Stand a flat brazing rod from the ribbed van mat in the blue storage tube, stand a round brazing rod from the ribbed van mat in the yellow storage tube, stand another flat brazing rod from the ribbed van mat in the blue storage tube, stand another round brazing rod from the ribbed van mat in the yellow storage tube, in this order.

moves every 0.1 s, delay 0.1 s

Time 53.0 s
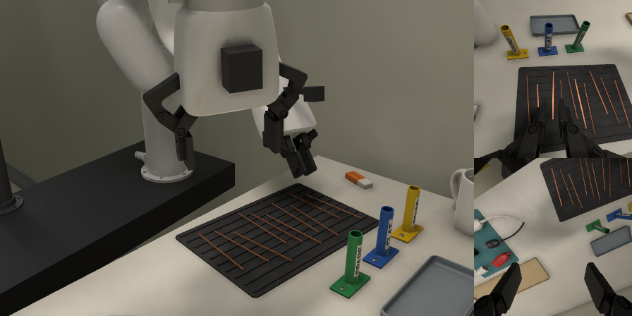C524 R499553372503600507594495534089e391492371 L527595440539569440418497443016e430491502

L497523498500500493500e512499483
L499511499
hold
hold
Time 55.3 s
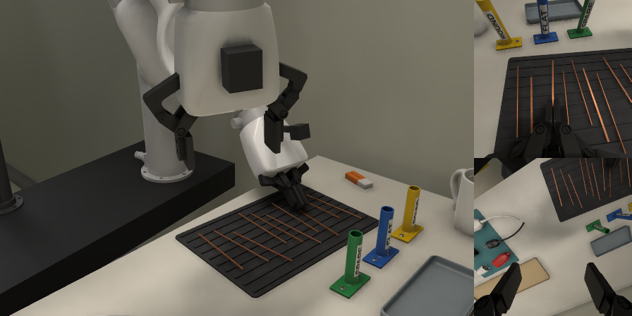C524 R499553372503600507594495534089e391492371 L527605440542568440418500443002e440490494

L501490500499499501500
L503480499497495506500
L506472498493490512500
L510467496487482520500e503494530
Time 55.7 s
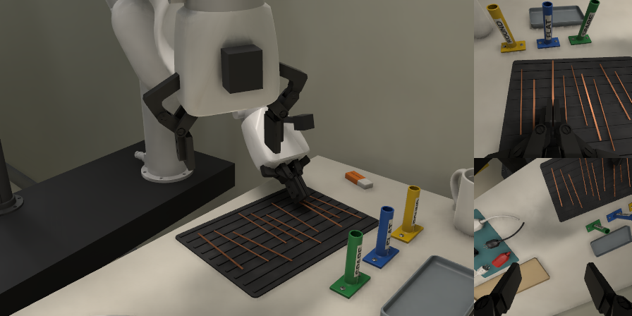C524 R499553372503600507594495534089e391492371 L529596439540569439425486435002e436489500

L512468496484476527500e514492535
L515470496483474531500e520492534
L516472495484474531500e517495527
L516475494485473531500
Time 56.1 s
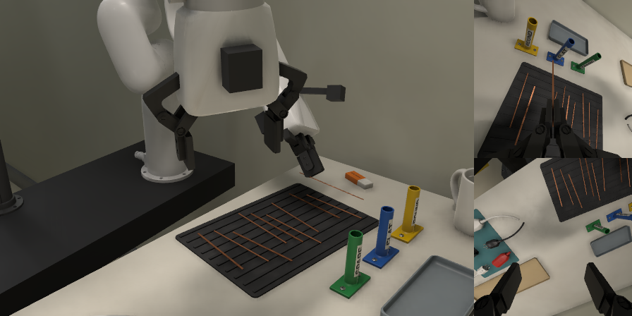C524 R499553372503600507594495534089e391492371 L534585438534570437461450423002e442487513

L515475492485473531500
L515476492486473531500
L517475491487472532500
L516476488487471534500
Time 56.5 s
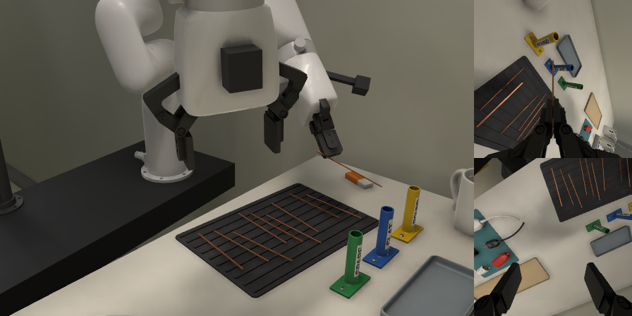C524 R499553372503600507594495534089e391492371 L541574433527571435527430434002e443486514

L516477486488469536500
L517477483488468537500
L516479480490467538500
L516480478490467538500
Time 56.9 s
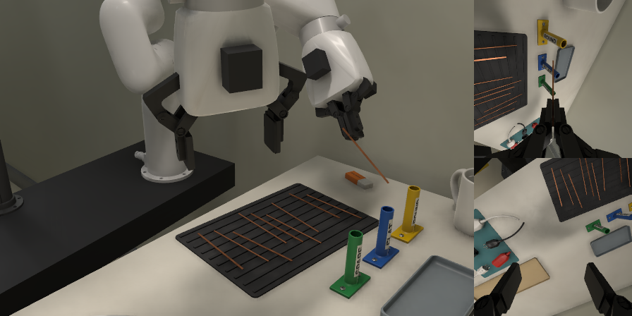C524 R499553372503600507594495534089e391492371 L548566427520572434578447466002e449486510

L515483474492468536500
L515487472493470535500
L511493472495475528500
L509497476496482520500
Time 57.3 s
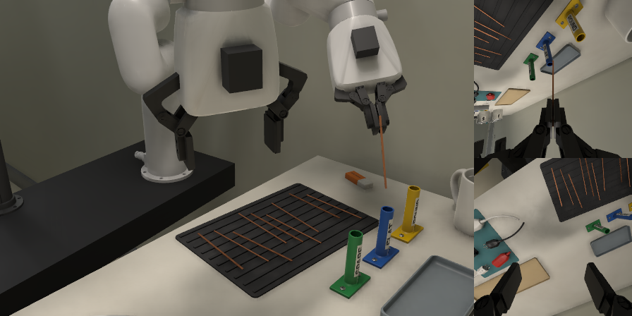C524 R499553372503600507594495534089e391492371 L554560415512574433599493511002e459485507

L505501482498490511500
L503502488499496504500
L500502494
hold
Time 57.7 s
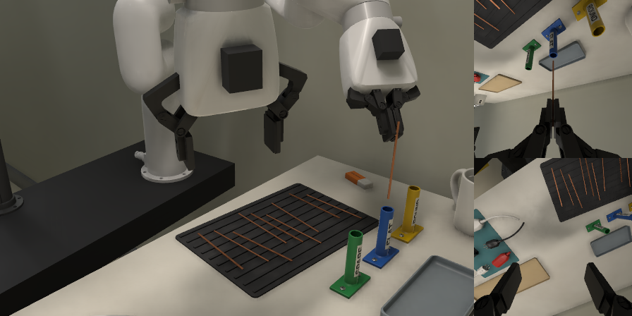C524 R499553372503600507594495534089e391492371 L555561411512573433599500517002e464486505

hold
hold
L500503501
L501506500
L501510500501500501500
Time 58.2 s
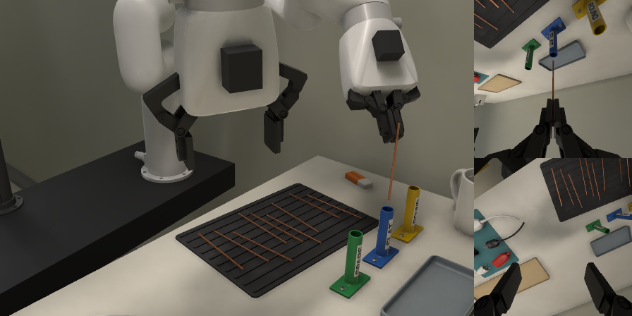C524 R499553372503600507594495534089e391492371 L555562411512573433599500517002e465486505

L500513499
L500517499
L500523499501500501500
L501525499
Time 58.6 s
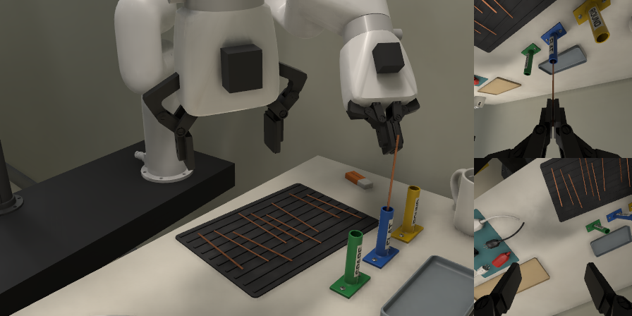C524 R499553372503600507594495534089e391492371 L555568411511574434599501517002e469486504

L501527498502500500500
L500528498502500501500
L501525499
L501520499501499500500
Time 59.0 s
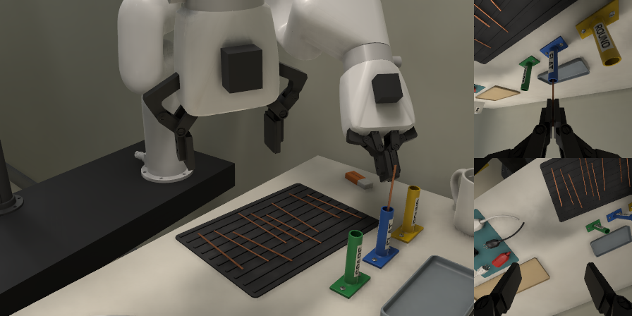C524 R499553372503600507594495534089e391492371 L556579410510576435599502517002e475488502

L500515499501500500500
L499508499501500500500
hold
hold
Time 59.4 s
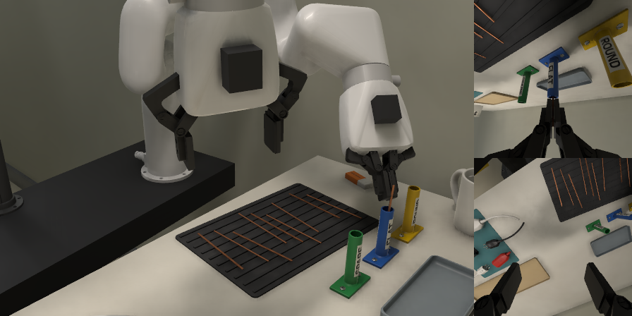C524 R499553372503600507594495534089e391492371 L556584410510577436599502517002e478489501

L500500500500500500510
hold
hold
hold
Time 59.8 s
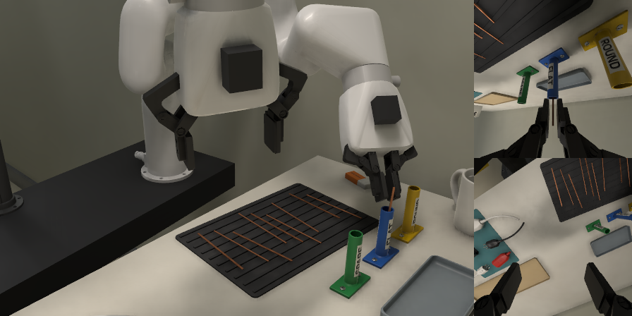C524 R499553372503600507594495534089e391492371 L556584410510577436599502517016e478489501

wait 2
L500497503
L499494507500501499500
L497490516501505495500
L494489523502510489500
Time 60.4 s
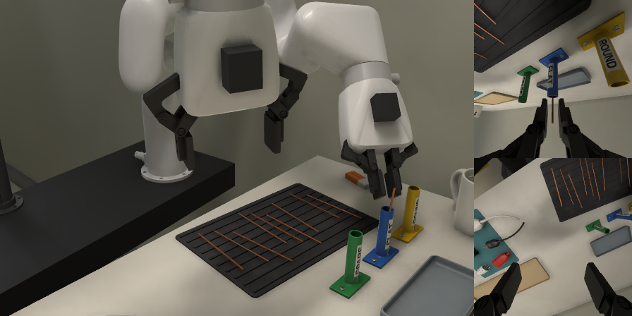C524 R499553372503600507594495534089e391492371 L555582413510577437599499514016e474488502

L494489530503519477500
L492495533505528468496
L491500535508533463500
L490502533510535461500
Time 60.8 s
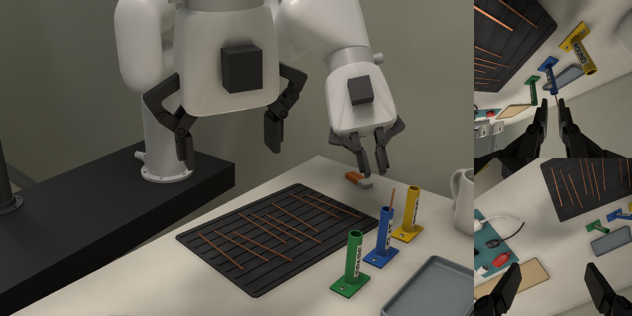C524 R499553372503600507594495534089e391492371 L552579424518575437593466485012e461485506

L489505530512534461500
L489507529514534462500
L488509526516533463500e476501505
L487511524516531464500
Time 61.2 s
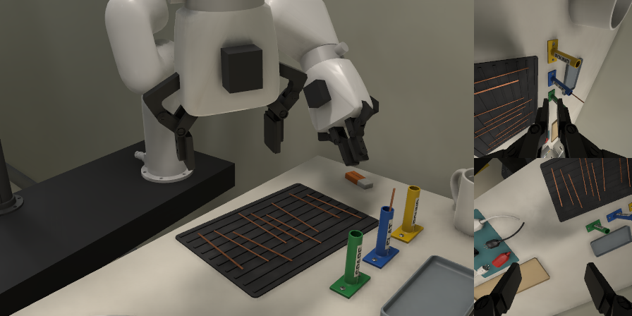C524 R499553372503600507594495534089e391492371 L547582438530574440536433435012e450485509

L486513522517530466500
L487514520519529467500
L487516517520528469500e485503495
L485520515521529469500e480505483
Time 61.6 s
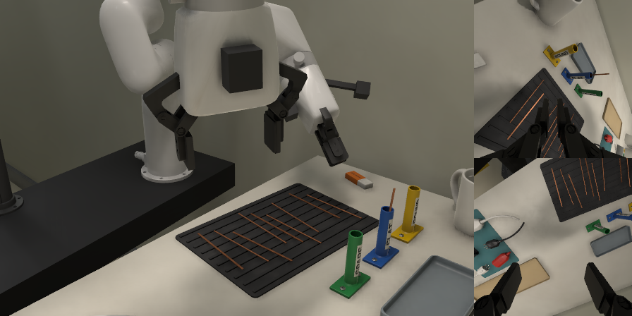C524 R499553372503600507594495534089e391492371 L541588447540572444475450417012e443486510

L486521513521528470500e475508473
L488523510521525474500e480509471
L491522507518520478500
L494518504513513486500
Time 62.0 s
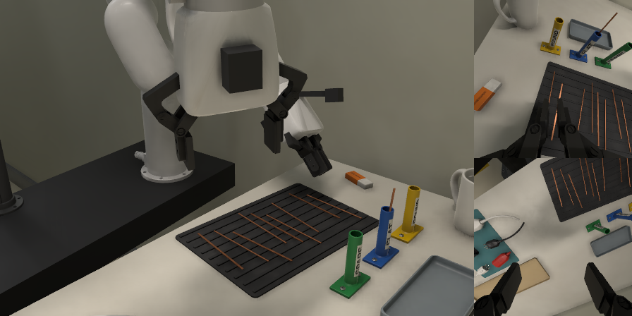C524 R499553372503600507594495534089e391492371 L537595450548571448437487424012e435490499

L496512503507507493500
L499505500
L499502500
hold
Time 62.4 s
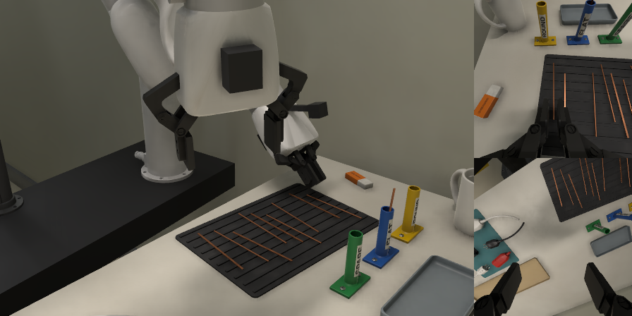C524 R499553372503600507594495534089e391492371 L535600451550571450429500429012e435491496

hold
hold
L500505500
L499509500
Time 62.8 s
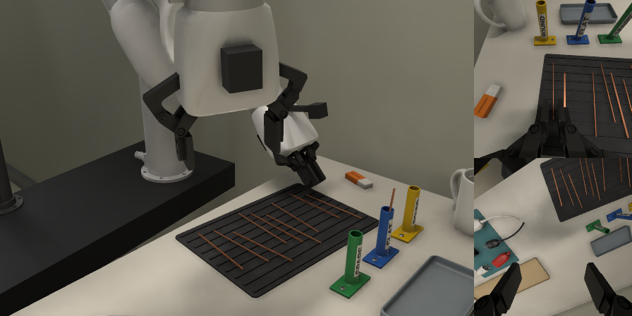C524 R499553372503600507594495534089e391492371 L535600451550571450429500429012e436490495

L499512500
L499511500
L500509500
L499506501
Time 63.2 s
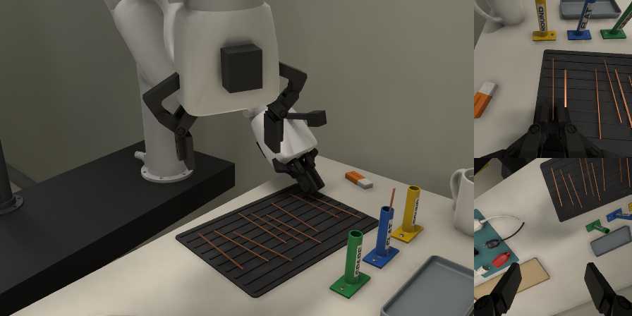C524 R499553372503600507594495534089e391492371 L535604451550571450429500429012e439490492

hold
hold
hold
L500500500500500500488
hold
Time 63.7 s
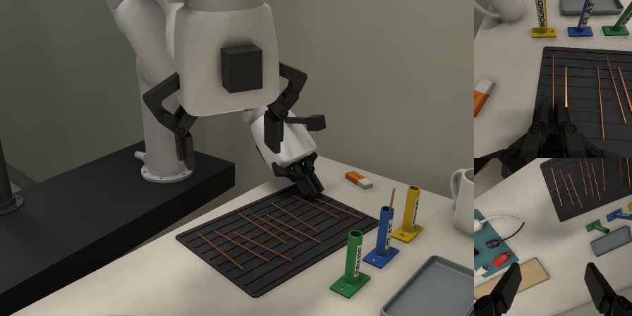C524 R499553372503600507594495534089e391492371 L535605452550571450429500429012e440490492

hold
hold
hold
hold
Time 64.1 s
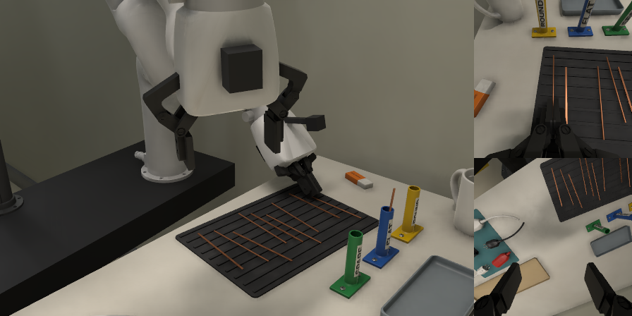C524 R499553372503600507594495534089e391492371 L535605452550571450429500429001e440490492

L501495500
L501489499499499501500
L503480499496494504500
L506472499491488509500
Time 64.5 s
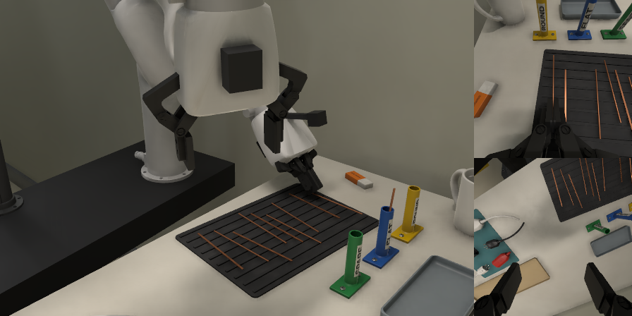C524 R499553372503600507594495534089e391492371 L535601451550571450432496427001e437490495

L510468499485481516500e501494533
L513468499480476521500e506493534
L514470498479473523500e511494534
L515472497479472524500e511496529
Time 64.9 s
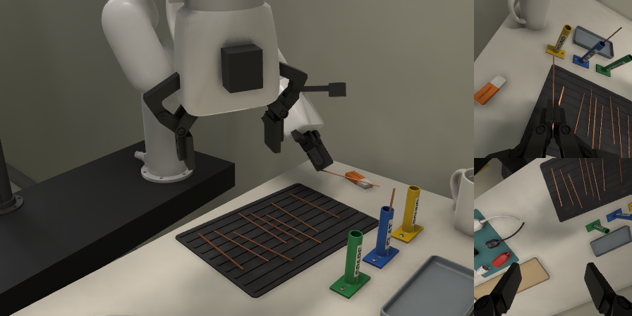C524 R499553372503600507594495534089e391492371 L541586451547571447469457415001e438488509

L516474496479472524500e508498521
L516475495479472525500
L516474494479471526500
L517475492478470527500
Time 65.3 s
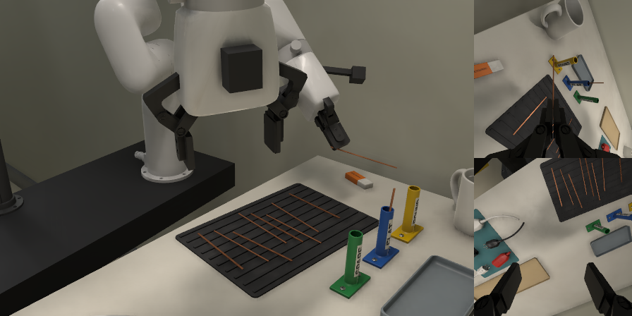C524 R499553372503600507594495534089e391492371 L548576448543571445523432431001e440487515

L518475491477467529500
L519475488478467531500
L520476486478466532500
L521477484478466533500
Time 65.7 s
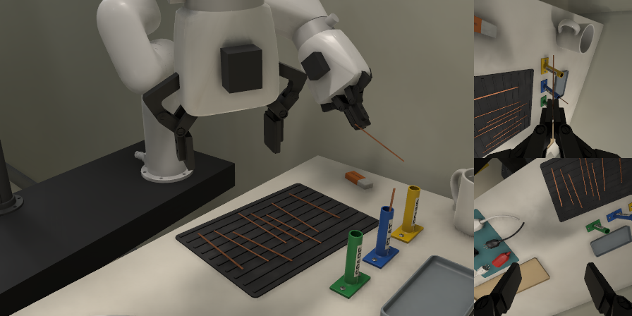C524 R499553372503600507594495534089e391492371 L555567444540571442571436471001e442487512

L520479481478466533500
L520481477480466533500
L520485475481467532500
L520489474484473527500
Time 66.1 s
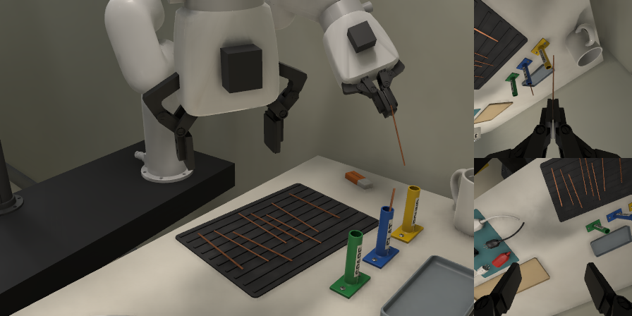C524 R499553372503600507594495534089e391492371 L563559435535571439593477527001e451485508

L517496476488480520500
L512500481493487512500
L507502488497494506500
L503502494
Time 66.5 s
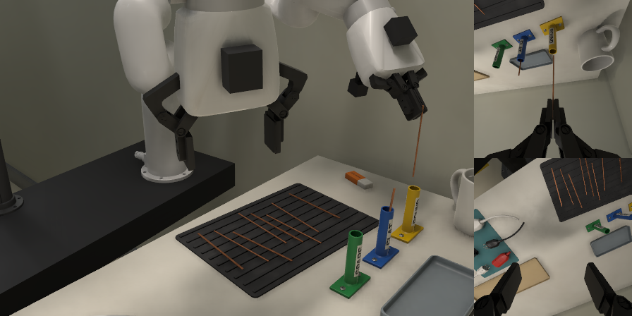C524 R499553372503600507594495534089e391492371 L569559427533571438588500547001e460485507

hold
hold
hold
hold
hold
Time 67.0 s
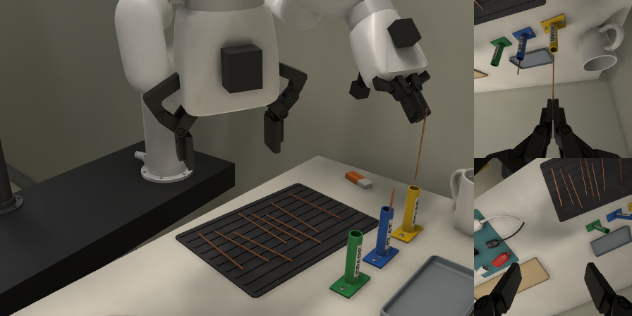C524 R499553372503600507594495534089e391492371 L569559427533571438588500547001e461485506

L501502500
L501506499
L501510499501500501500
L500513499
L501517499501500501500
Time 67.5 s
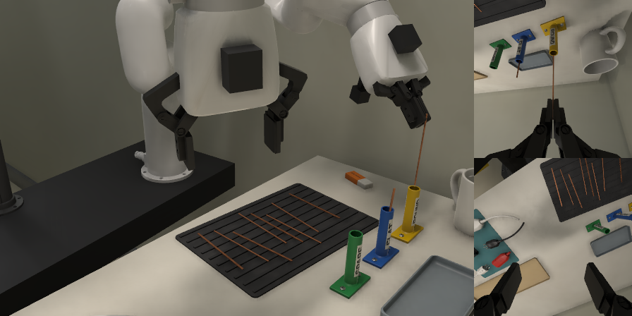C524 R499553372503600507594495534089e391492371 L569562426533571438588500547001e463486506

L501522499501500502500
L502525499501500502500
L502528499502500502500
L501528499
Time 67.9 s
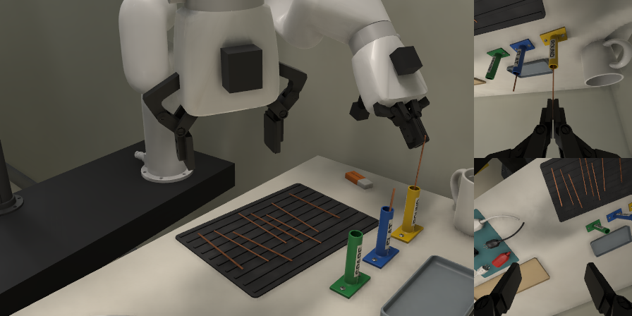C524 R499553372503600507594495534089e391492371 L570574426530574440588502547001e470487505

L501525499501500501500
L501520499501500501500
L501515499501500501500
L500508500501500501500
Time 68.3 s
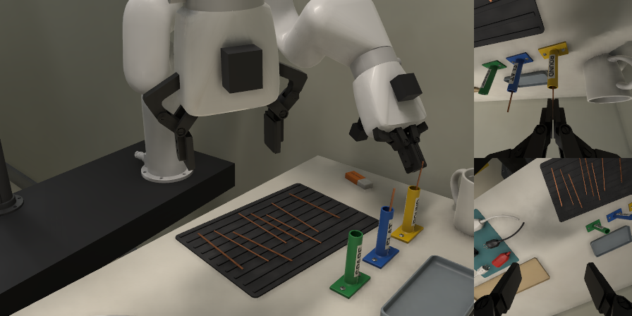C524 R499553372503600507594495534089e391492371 L570581426529575440588503547001e476488504

hold
hold
hold
L500500500500500500510
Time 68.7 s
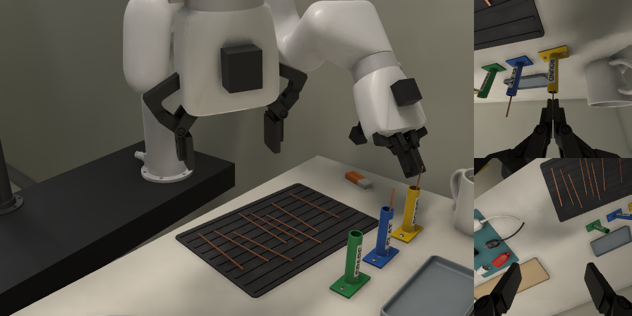C524 R499553372503600507594495534089e391492371 L570582426529575441588503547002e476488504

hold
hold
hold
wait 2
L499497503
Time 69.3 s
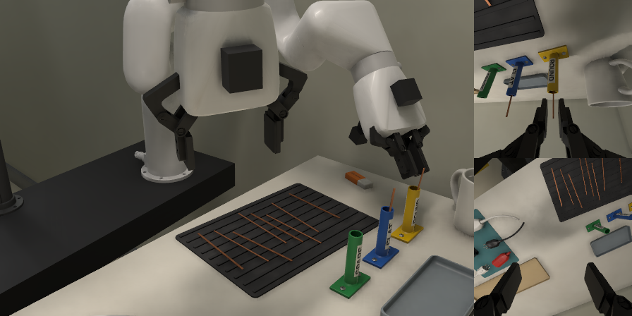C524 R499553372503600507594495534089e391492371 L570582426529575441588503547016e476488504

L496494506500501499500
L492490513502505496500
L487490517505511491500
L482491522510520482500
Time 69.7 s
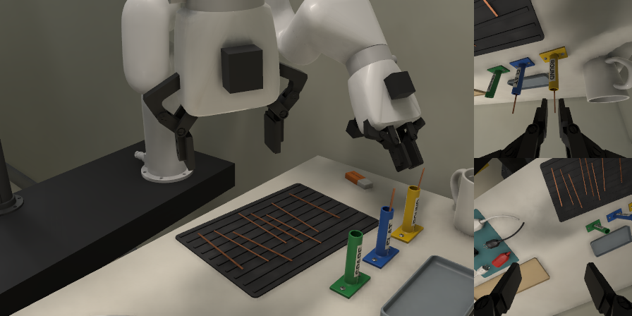C524 R499553372503600507594495534089e391492371 L567579430529575441592496540016e469486505

L478496522514529475500
L477499522516535471500
L478502521517537470500
L477505519518537470500e469501503
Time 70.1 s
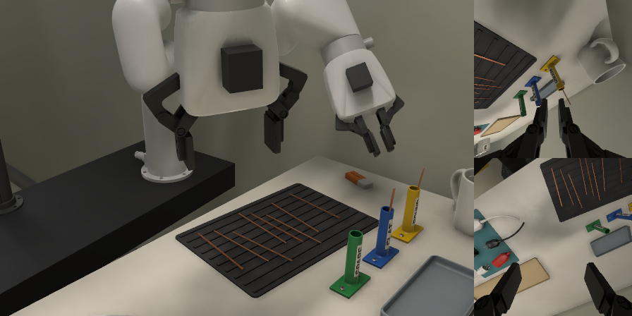C524 R499553372503600507594495534089e391492371 L558578439532576444589455490016e455485507

L476507517519537470500
L475508514520538470500
L475509513520538470500
L475512512520538471500
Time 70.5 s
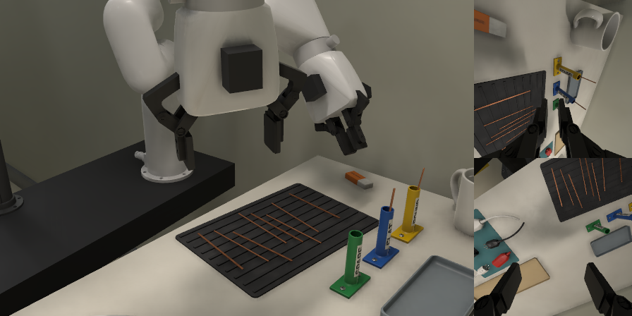C524 R499553372503600507594495534089e391492371 L548581446536577447544436437016e444486510

L474514511521538472500
L475516509521537472500
L474518508522538472500
L476521507521537474500e496501504
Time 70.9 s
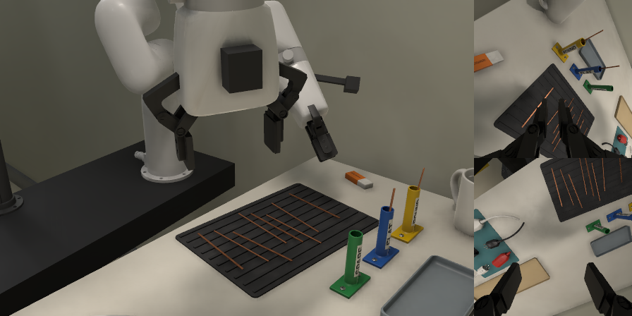C524 R499553372503600507594495534089e391492371 L536588450539577451470460413016e438487514

L478522505521535475500e495501494
L482524504519531478500e498501486
L486523503516526482500e501500483
L491518502511518488500
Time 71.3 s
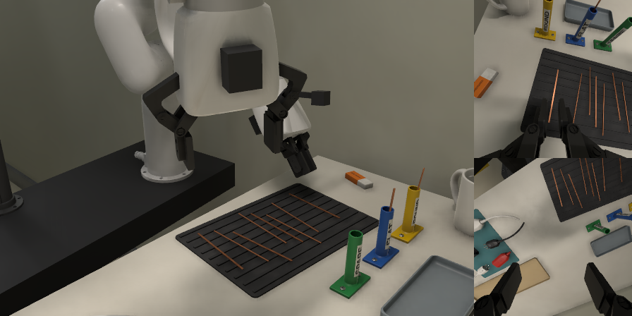C524 R499553372503600507594495534089e391492371 L529596452542578453433492427016e437488510

L495512500507510494500
L498507500503504498500
hold
hold
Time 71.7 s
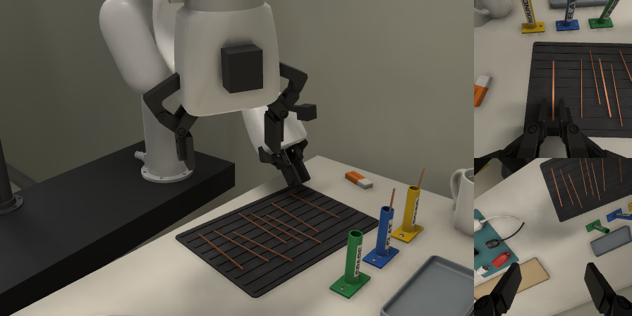C524 R499553372503600507594495534089e391492371 L528600452542578453426500433016e438488507

hold
L500505500
L500510500
L500512500
